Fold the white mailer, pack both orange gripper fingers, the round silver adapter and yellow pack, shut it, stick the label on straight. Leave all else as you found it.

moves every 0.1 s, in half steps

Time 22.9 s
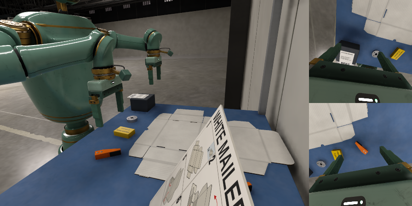C520 R463559378500600500466500406110e405510333 L500553479500600500466500406110e492507551

B524503499
B522503499
B520503499
B518502499
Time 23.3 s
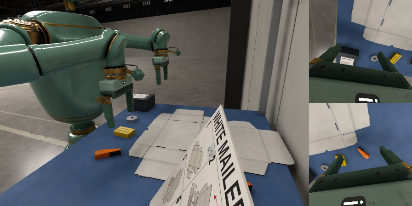C520 R472559376500600500466500406110e414510331 L509553476500600500466500406110e502507548

B515501499
B512501499
B509501500
B506501500
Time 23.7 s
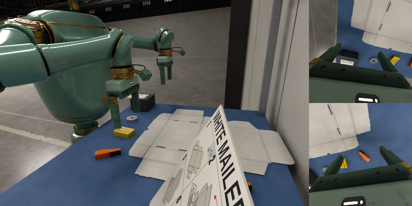C520 R476559374500600500466500406110e419510329 L513553475500600500465500406110e507507546

hold
hold
hold
R498530501500500500460 L498538501500500500460
